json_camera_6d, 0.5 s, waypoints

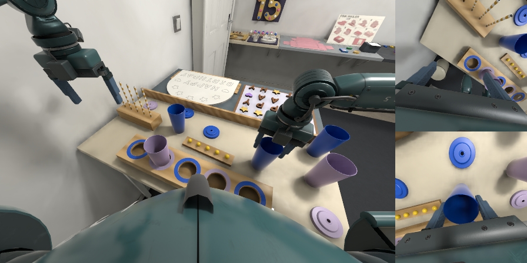R 225 55 417, 0 66 75, 86 38 -33, 66. L -286 -93 374, 0 66 75, 100 0 0, 110. Base. Head 0 48. Camera 1300, 0 -67 -74
{"right": {"position": [0.225, 0.055, 0.417], "rotation": [0.503, -0.649, 0.572, 0.865, 0.378, -0.331], "gripper": 0.066}, "left": {"position": [-0.286, -0.093, 0.374], "rotation": [0.001, -0.748, 0.663, 1.000, 0.000, -0.001], "gripper": 0.110}, "base": [0.000, 0.000, 0.000], "head": [0.002, 0.839]}

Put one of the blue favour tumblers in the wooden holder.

{"right": {"position": [0.152, 0.026, 0.367], "rotation": [0.622, -0.583, 0.522, 0.783, 0.467, -0.411], "gripper": 0.065}, "left": {"position": [-0.286, -0.093, 0.374], "rotation": [0.001, -0.748, 0.663, 1.000, 0.000, -0.001], "gripper": 0.110}, "base": [0.000, 0.000, 0.000], "head": [0.004, 0.838]}
